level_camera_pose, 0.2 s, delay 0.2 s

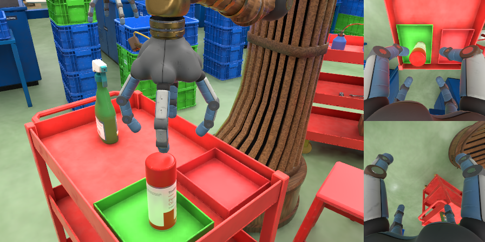R -311 262 1436, 0 100 0, 50 0 -87, 195, tips 0 -110 179, 109 0 179, 0 109 179, -109 0 179. L -26 304 516, -1 100 -1, 8 1 100, 110, tips 0 65 179, 65 0 179, 0 -65 179, -65 0 179. Camera 1257, 0 49 87, 100 -1 0
R422565609500600500550500413195t500500500i500500500m500500500r500500500 L494576379499600499508501600110t500500500i500500500m500500500r500500500

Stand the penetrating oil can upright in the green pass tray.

L498571384500600500508500600110t500499500
